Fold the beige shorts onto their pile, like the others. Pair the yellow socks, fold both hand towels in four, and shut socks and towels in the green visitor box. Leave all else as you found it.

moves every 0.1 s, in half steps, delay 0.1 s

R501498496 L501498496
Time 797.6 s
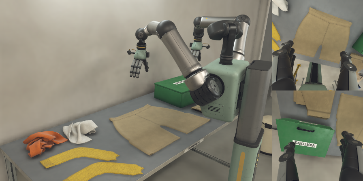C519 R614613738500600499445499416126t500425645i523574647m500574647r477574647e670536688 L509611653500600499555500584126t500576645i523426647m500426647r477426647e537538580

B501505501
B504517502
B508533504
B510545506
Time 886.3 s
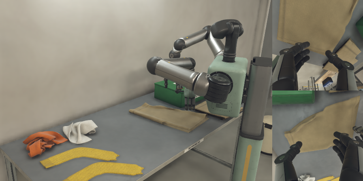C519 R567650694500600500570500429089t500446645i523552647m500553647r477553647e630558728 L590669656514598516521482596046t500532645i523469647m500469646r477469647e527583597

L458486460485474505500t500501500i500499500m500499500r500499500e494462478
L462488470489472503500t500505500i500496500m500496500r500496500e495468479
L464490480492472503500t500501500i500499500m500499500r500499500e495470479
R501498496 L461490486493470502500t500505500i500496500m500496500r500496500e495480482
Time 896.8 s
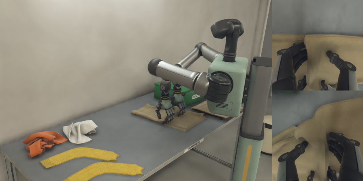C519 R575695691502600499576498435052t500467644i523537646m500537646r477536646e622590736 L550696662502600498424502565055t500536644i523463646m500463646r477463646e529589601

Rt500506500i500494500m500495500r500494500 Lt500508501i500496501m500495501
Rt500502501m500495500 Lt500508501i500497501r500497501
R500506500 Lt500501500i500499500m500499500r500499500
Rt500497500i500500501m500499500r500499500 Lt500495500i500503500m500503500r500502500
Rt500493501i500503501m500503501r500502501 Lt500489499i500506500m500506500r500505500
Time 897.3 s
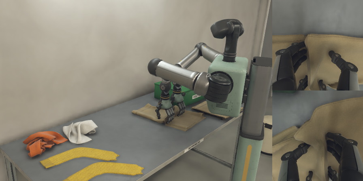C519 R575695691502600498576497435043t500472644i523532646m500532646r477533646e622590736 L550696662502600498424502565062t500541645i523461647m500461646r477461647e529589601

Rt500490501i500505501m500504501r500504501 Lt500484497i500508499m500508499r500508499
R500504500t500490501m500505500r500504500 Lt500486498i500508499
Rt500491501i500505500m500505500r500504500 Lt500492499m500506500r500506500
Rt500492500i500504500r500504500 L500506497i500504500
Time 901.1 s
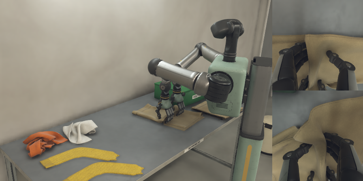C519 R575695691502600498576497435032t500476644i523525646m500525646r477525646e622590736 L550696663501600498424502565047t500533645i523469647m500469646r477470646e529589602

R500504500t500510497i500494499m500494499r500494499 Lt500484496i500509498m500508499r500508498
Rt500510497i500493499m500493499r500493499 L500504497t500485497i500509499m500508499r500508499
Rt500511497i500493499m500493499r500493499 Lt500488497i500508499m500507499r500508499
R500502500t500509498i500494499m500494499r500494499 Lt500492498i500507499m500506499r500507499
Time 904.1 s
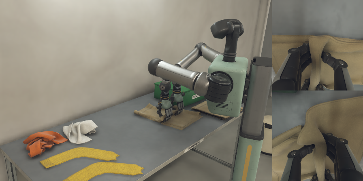C519 R575695692502600498576497435009t500488643i523512645m500515646r477513645e622590736 L550696663502600498424503565006t500511642i523489645m500487646r477488645e529590602

R501496501 L500496497
R501488499 L500488497
R501478499501500501500 L500478497
R503470497 L500470497
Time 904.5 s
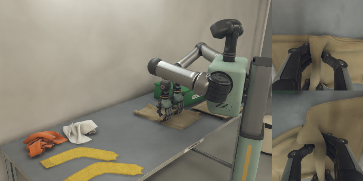C519 R575693692501600499576498435009t500488643i523512645m500515646r477513645e623589737 L550694663502600498424502565006t500511642i523490645m500487646r477489645e529588601

R501464496r500495498 L500466497501500501500
R500460497 L501462496
R501458499 L500458494m500507498
R501456499501500501500 L500456497
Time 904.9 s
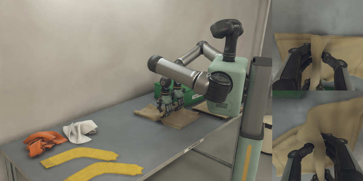C519 R575685692501600499576499435009t500488643i523512645m500515646r477513645e625585737 L550686663501600499424502565006t500511642i523490645m500487646r477490645e529583599

R503454497r500495499 L500454497
R500452497 L500454497501500501500
R500452497 L500454497
R503456497t500510496m500492498e510476495 L500456497
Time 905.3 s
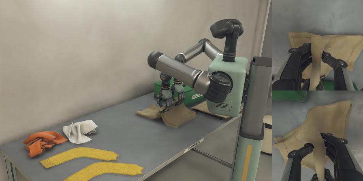C519 R575675692500600500576499435009t500488643i523512645m500515646r477512646e628581736 L550676663500600500424501565006t500511642i523490645m500487646r477490645e529577597

R501456496i500495498e510466493 L501456496
R500458497r500495498e508462491 L501460496
R500462497501500501500e511468494 L501462496
R500468497 L500468497e508474497
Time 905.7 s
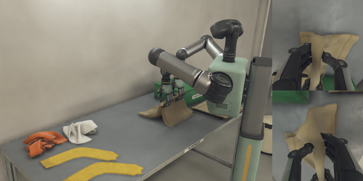C519 R575667692500600500576500435009t500488643i523512645m500515646r477512646e630574735 L550667663501600500424501565006t500511642i523490645m500487646r477490645e530572596

R501474499 L500476497e511472497
R501480499 L500482497501500501500e511476500
R503488497 L501488496e508482500
hold
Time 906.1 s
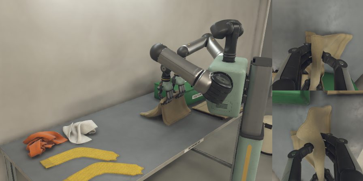C519 R575663692500600500576500435009t500488643i523512645m500515646r477512646e631572734 L550663663500600500424500565006t500511642i523490645m500487646r477490645e532567595

L500496497
hold
hold
hold
hold
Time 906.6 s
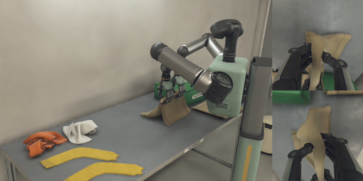C519 R575663692500600500576500435009t500488643i523512645m500515646r477512646e631572734 L549663663500600500424500565006t500511642i523490645m500487646r477490645e532567595

R501496499
R501486499e500494500 L501488496e503490503
R500474497e499478501 L501474496e503476503
R501460496e499464501 L501460496e500464503
R503450497e500456500 L501452496e500458503
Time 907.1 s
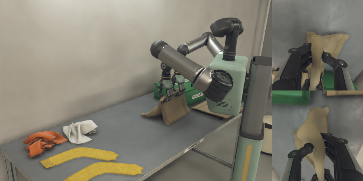C519 R575658692500600500576500435009t500488643i523512645m500515646r477512646e631567734 L549658663500600500424500565006t500511642i523490645m500487646r477490645e532562595

R503446497e503454500 L501446496e501454501
R501448499e501456499 L500448497e503454500
R500452497e500460500 L500454497e503460503
R500460497e497462500 L500460497e502464504
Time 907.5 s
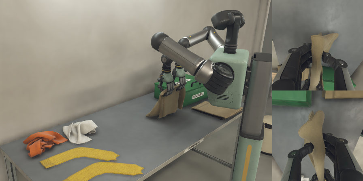C519 R575647692500600500576500435009t500488643i523512645m500515646r477512646e632558734 L549648663500600500424500565006t500511642i523490645m500487646r477490645e532552594

R501462499e499462501 L501462496e500464503
R501456499e500460500 L501458496e500460503
R503456497e500460500 L501456496e500460503
R503458497t500511495e499460501 L501458496e502462504
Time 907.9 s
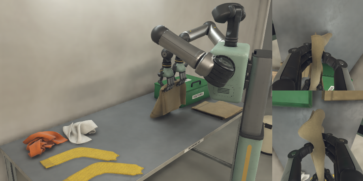C519 R575638692500600500576500435009t500488643i523512645m500514646r477512646e632549734 L549639663500600500424500565006t500511642i523490645m500487646r477490645e532543594

R503456497e499460501 L500456497e502460504
R500456497e499460501 L500458497e502460504
R500464497e497460500 L501464496e500464506
R503478497e496472502 L501478496e499476504
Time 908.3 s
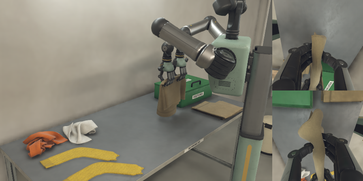C519 R575630692500600500576500435009t500488643i523512645m500515646r477512646e632540734 L549631663500600500424500565006t500511642i523490645m500487646r477490645e532534594

R503488497
hold
hold
hold
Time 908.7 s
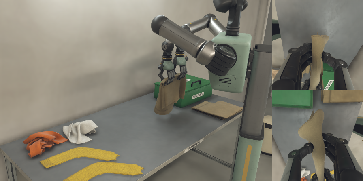C519 R575629692500600500576500435009t500488643i523512645m500515646r477512646e631539734 L549630663500600500424500565006t500511642i523490645m500487646r477490645e532533595

hold
L501496496
R497496497 L498496496 B499500499
R493498499 L494496495 B498500498
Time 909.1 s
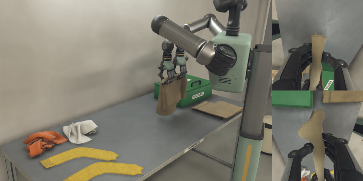C519 R575629692500600500576500435009t500488643i523512645m500515646r477512646e631538734 L549630663500600500424500565006t500511642i523490645m500487646r477490645e532533595

R489498498500498500500 L489498495500498500500 B496501495
R483496498500496500500 L486498495 B495502493
R477496498500496500500 L481496494500496500500 B493502491
R473496497501496501500 L474496492500494500500 B491502490
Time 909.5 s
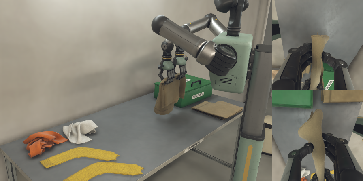C519 R574629692500600500576500435009t500488643i523512645m500515646r477512646e632538732 L549630663500600500424500565006t500511642i523490645m500487646r477490645e533533594

R467496500501494501500 L471498492500494500500 B489502488
R463496498500494500500 L469498492501494501500 B489502486
R459498500500494500500 L464496491501494501500 B488503484
R455498501501494501500 L460498493500494500500 B486503483
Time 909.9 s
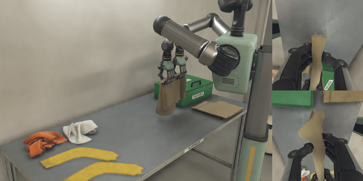C519 R574629692500600500576500435009t500488643i523512645m500515646r477512646e635537727 L549630663500600500424500565006t500511642i523490645m500487646r477490645e535533593

R452498499501492501500e459490486 L459498491500492500500 B485503482
R452496499501492501500e456490483 L457496490500492500500 B485504482
R450496500500492500500e454494484 L457496490500492503500 B485504481
R446498499500492500500e454494484 L453498489500492503500 B484504480
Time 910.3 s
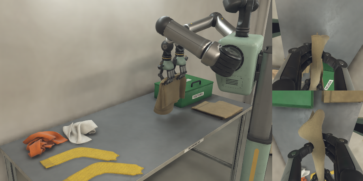C519 R574629691500600500576500435009t500488643i523512645m500515646r477512646e638535720 L549630662500600500424500565006t500511642i523490645m500487646r477490645e538534592

R445498500501492501500 L452498490500492500500 B484504480
R448498500501492501500 L454498490500492500500 B484504480
R449496499500492500500 L456498489500492500500 B485503481
R450496500500492500500 L457498490500492500500 B485503481
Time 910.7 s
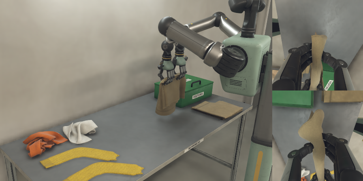C519 R574629691500600500576500435009t500488643i523512645m500515646r477512646e641534712 L549630662500600500424500565006t500511642i523490645m500487646r477490645e541534591

R452498501501494501500 L457498490500492500500 B485503482
R455498501501494501500 L459500491500492500500 B486503483
R458496498501494501500 L463498490501492501500 B487503484
R462496500501494501500 L466498490500494503500 B488503486
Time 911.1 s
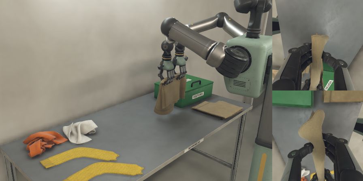C519 R574629691500600500576500435009t500488643i523512645m500514646r477512646e644534704 L549630663500600501424500565006t500511642i523490645m500487646r477490645e544535590

R467498500500494500500 L470498491499496501500 B490502488
R472498501500496500500 L474498492500496500500 B491502489
R476498502 L477500495500496500500 B492502490
R483498501501498501500 L484498493500496500500 B494502492
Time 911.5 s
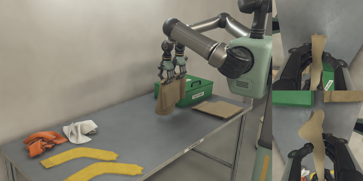C519 R574629691500600500576500435009t500488643i523512645m500514646r477512646e645535699 L549630662500600500424500565006t500511642i523490645m500487646r477490645e546536590

R490498499 L488496492 B496501495
R494498500 B498500497
R499498501501500499500 L496498496
hold
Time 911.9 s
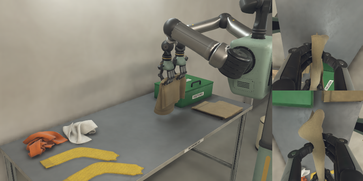C519 R574629691500600500576500435009t500488643i523512645m500514646r477512646e645535697 L549629662500600500424500565006t500511642i523490645m500487646r477490645e547536590

R503498500
hold
hold
R501498496 L501498496
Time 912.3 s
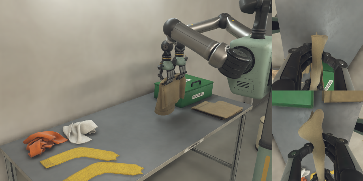C519 R574629691500600500576500435009t500488643i523512645m500514646r477512646e645535697 L549630662500600500424500565006t500511642i523490645m500487646r477490645e547536590

R501498496500500500500
R501498499
hold
hold
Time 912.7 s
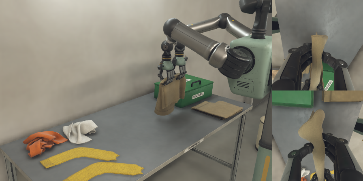C519 R573629691500600500576500435009t500488643i523512645m500514646r477512646e645535697 L549630663500600500424500565006t500511642i523490645m500487646r477490645e547536590

hold
hold
hold
hold
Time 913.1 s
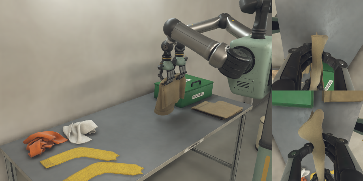C519 R573629691500600500576500435009t500488643i523512645m500514646r477512646e645535697 L549630662500600500424500565006t500511642i523490645m500487646r477490645e547536590

hold
hold
hold
hold
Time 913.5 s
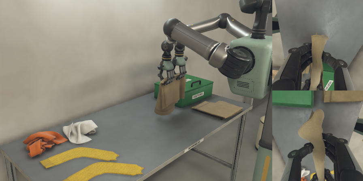C519 R573629691500600500576500435009t500488643i523512645m500514646r477512646e645535697 L549630662500600500424500565006t500511642i523490645m500487646r477490645e547536590

hold
hold
hold
hold
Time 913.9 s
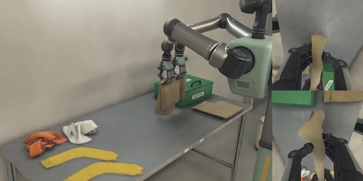C519 R573629691500600500576500435009t500488643i523512645m500514646r477512646e645535697 L549630662500600500424500565006t500511642i523490645m500487646r477490645e547536590

hold
hold
hold
hold
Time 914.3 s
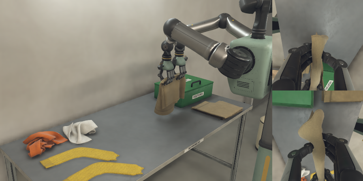C519 R573629691500600500576500435009t500488643i523512645m500514646r477512646e645535697 L549630662500600500424500565006t500511642i523490645m500487646r477490645e547536590

hold
hold
hold
B500499500
B499493499
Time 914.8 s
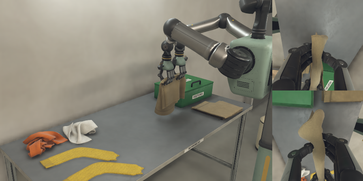C519 R573629691500600500576500435009t500488643i523512645m500514646r477512646e645535697 L549630662500600500424500565006t500511642i523490645m500487646r477490645e547536590

B497483497
B494471495
B492461494
B491453492
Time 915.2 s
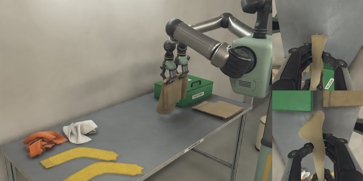C519 R583629698500600500575500434009t500488643i523512645m500514646r477512646e656535705 L558630670501600501425500566006t500511642i523490645m500487646r477490645e556536599

B489446491
B488442491
B488439490
B488438490
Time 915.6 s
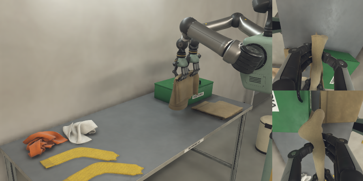C519 R607629717500600500573500432009t500488643i523512645m500514646r477512646e679535720 L582630689500600500427500568006t500511642i523490645m500487646r477490645e577536617

B488440490
B488441490
B489447491
B491453492
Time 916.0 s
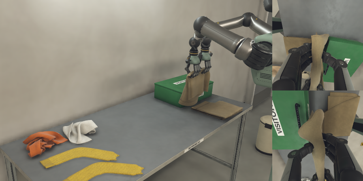C519 R632629735500600500572500430009t500488643i523512645m500514646r477512646e704535736 L606630708500600500429500570006t500511642i523490645m500487646r477490645e598536636

B493462494
B494472495
B496482497
hold
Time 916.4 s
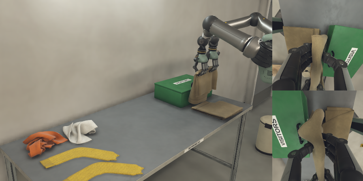C519 R645629743500600500570500429009t500488643i523512645m500514646r477512646e716535743 L618630717500600500430500571006t500511642i523490645m500487646r477490645e609536645

hold
hold
R500498497 B500499500
hold
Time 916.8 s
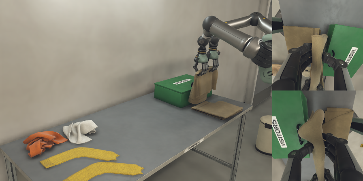C519 R644629743500600500570500429009t500488643i523512645m500515646r477512646e716535743 L617630716501600500430500571006t500511642i523490645m500487646r477490645e610536645

hold
hold
hold
hold
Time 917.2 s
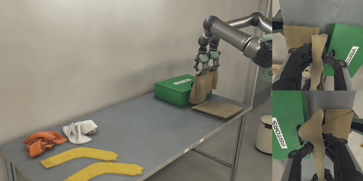C519 R646629744500600500570500429009t500488643i523512645m500515646r477512646e717535743 L619630717500600500430500571006t500511642i523490645m500487646r477490645e610536645

hold
hold
hold
hold
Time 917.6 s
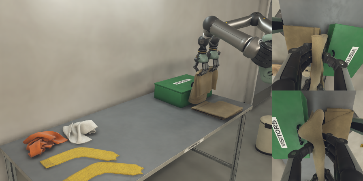C519 R645629743500600500570500429009t500488643i523512645m500515646r477512646e717535743 L618630717500600500430500571006t500511642i523490645m500487646r477490645e610536645

hold
hold
hold
hold
